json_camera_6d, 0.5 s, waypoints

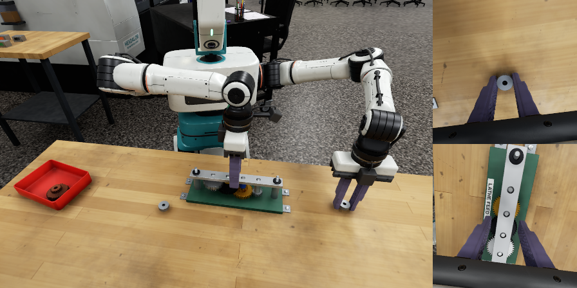R 52 87 682, 2 79 62, -17 61 -78, 50. L 350 164 677, 2 79 62, 99 8 -14, 28. Base. Camera 568, -2 -79 -61
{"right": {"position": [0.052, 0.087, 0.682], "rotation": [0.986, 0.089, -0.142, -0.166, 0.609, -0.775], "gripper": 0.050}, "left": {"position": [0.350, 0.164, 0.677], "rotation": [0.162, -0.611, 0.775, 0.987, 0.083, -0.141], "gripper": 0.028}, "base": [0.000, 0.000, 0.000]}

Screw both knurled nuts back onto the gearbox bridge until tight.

{"right": {"position": [-0.005, 0.071, 0.654], "rotation": [0.989, -0.106, 0.106, 0.149, 0.605, -0.783], "gripper": 0.044}, "left": {"position": [0.349, 0.133, 0.652], "rotation": [-0.500, -0.523, 0.690, 0.866, -0.320, 0.385], "gripper": 0.000}, "base": [0.000, 0.000, 0.000]}
